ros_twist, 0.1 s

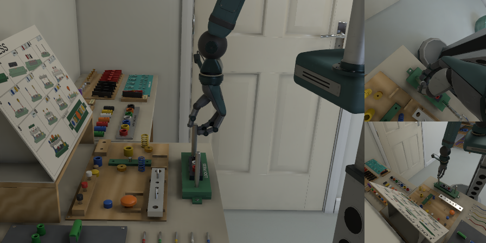R 258 405 110, 14 58 -80, -19 -78 -60, 16, tips 14 31 124, 24 60 124, 6 63 125. Base. Camera -768 759 558, 89 -27 -37, -28 -96 3

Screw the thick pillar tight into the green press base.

twist: {linear: {x: 0.000, y: 0.000, z: 0.000}, angular: {x: 0.00, y: 0.00, z: 0.00}}
gripper: {position: 0.020}
thumb: {thumb_x: 0.000, thumb_y: -0.024, thumb_z: 0.000}
index: {index_x: 0.000, index_y: 0.021, index_z: -0.004}
middle: {middle_x: 0.000, middle_y: 0.024, middle_z: -0.001}
cmd_vel: {linear: {x: 0.000, y: 0.000}, angular: {z: 0.00}}
